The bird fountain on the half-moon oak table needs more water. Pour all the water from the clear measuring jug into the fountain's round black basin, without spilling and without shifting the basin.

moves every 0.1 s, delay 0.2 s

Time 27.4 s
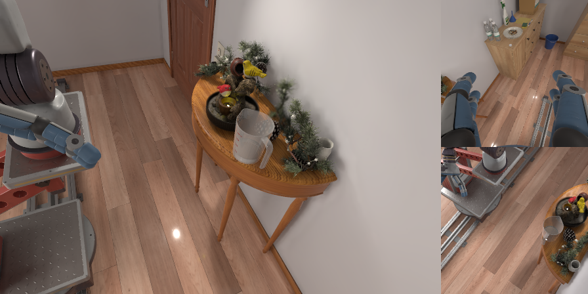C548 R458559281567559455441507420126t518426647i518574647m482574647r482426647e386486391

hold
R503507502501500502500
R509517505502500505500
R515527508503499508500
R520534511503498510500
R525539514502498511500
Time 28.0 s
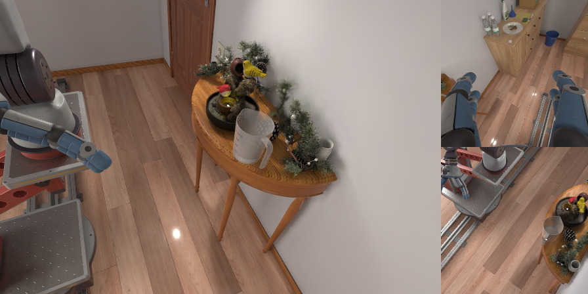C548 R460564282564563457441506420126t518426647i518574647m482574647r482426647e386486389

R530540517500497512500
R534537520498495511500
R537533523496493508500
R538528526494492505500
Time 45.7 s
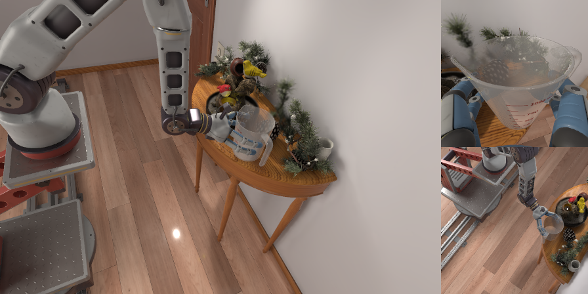C548 R540638392592534520521500402114t518434647i518565648m482562648r482440648e473522379

hold
R500500500
hold
hold
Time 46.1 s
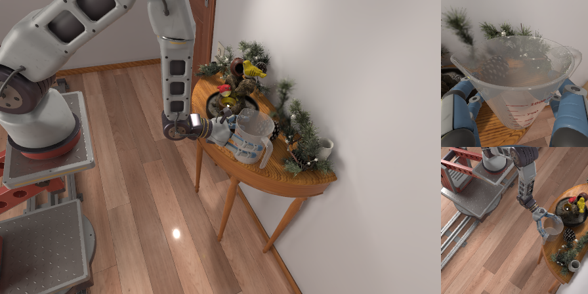C548 R540640392592534521523500403114t518434647i518564648m482562648r482440648e475525378

Rt500510502i500482503m500487502r500511501
Rt500501500i500498500m500499500r500501500
Rt500499500i500501500m500501500r500499500
hold
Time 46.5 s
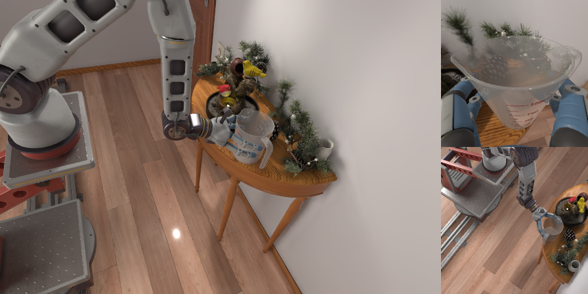C548 R540640392592534521523500403115t518434647i518565648m482562648r482440648e475525378

Rt500500501i500500501m500500501r500499501
Rt500500501i500500501m500500501
hold
hold
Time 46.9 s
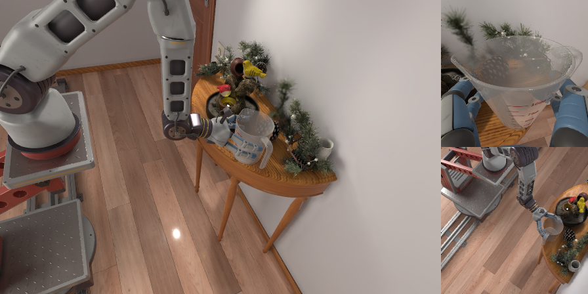C548 R540640392592534521523500403120t518431647i518567647m482565647r482438648e475525378

R497500499t500498500i500502501m500502500r500497500
R490500497t500495499i500505500m500506499r500491499
R481496495499500503500t500495499i500506499m500507499r500490499
R475489493498500507500i500503499m500506499r500492499
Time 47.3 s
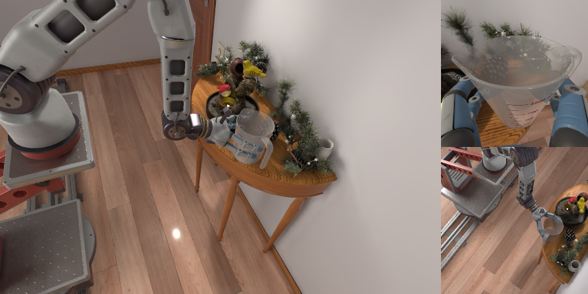C548 R540640391592534521523500403122t518430647i518568648m482566648r482437649e475525378

R475478494498500510500t500499500r500496499
R479467495497500514500
R483458496497500514500
R486452496498500509500
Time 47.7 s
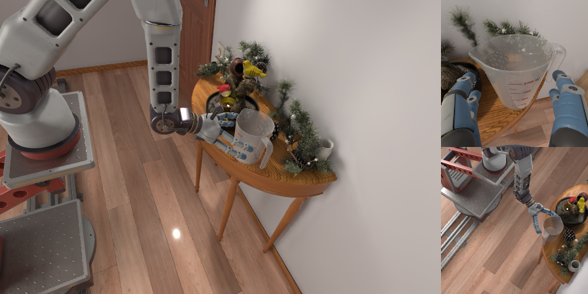C548 R530636389588542520523500403126t518425646i518573647m482573647r482427647e466515376

R488451497498500505500
R488451497
R488454497i500501500
R488458496
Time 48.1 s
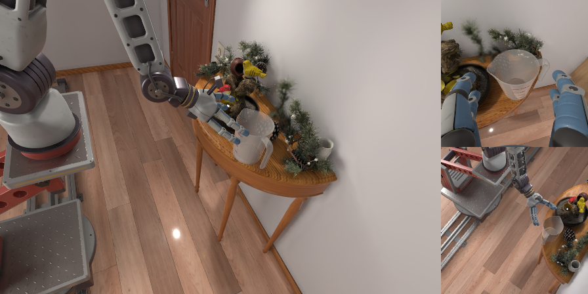C548 R523616387581555519522500403126t518426647i518573647m482574647r482426647e436494375

R488464497
R489472498
R493482499
R497492499
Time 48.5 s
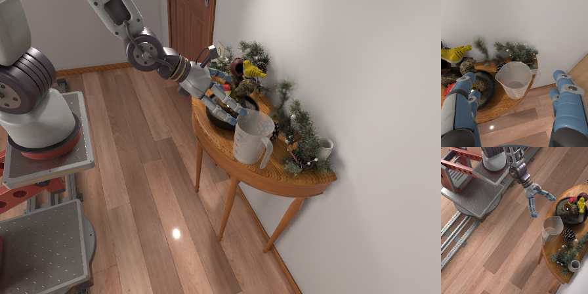C548 R518598386581556518522500403126t518426647i518574647m482573647r482426647e412486374

hold
hold
hold
hold
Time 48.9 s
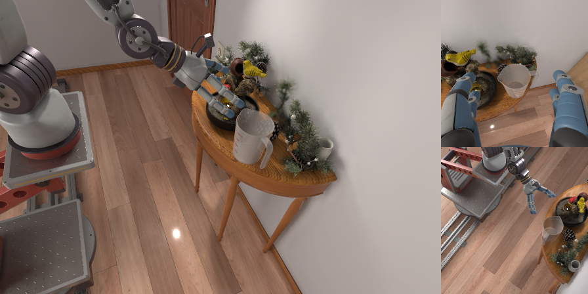C548 R516593385581556518522500403126t518426647i518574647m482573647r482426647e405485374

hold
hold
hold
hold
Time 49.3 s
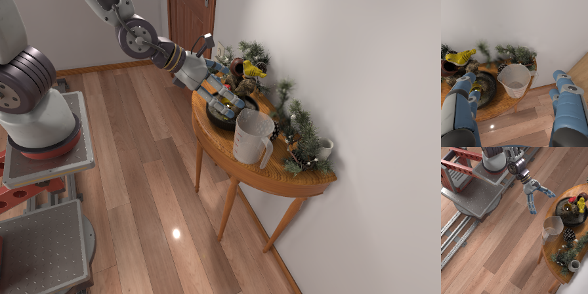C548 R516593385581556519522500403126t518426647i518574647m482573647r482426647e405485374

hold
hold
hold
hold
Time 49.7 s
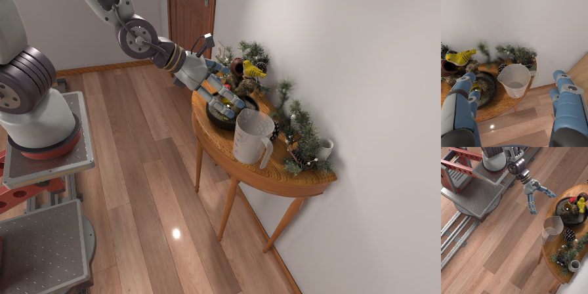C548 R516593385581556519522500403126t518426647i518574647m482573647r482426647e405485374

hold
hold
hold
hold
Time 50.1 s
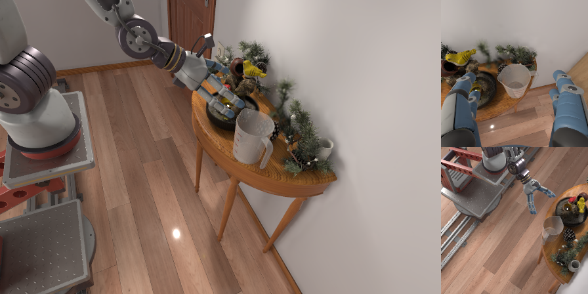C548 R516593385581556519522500403126t518426647i518574647m482573647r482426647e405485374

hold
hold
hold
hold
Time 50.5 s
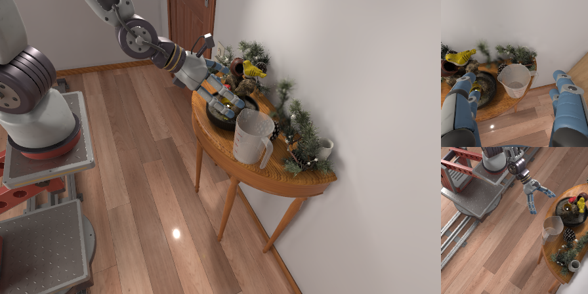C548 R516593385581556519522500403126t518426647i518574647m482573647r482426647e405485374

done
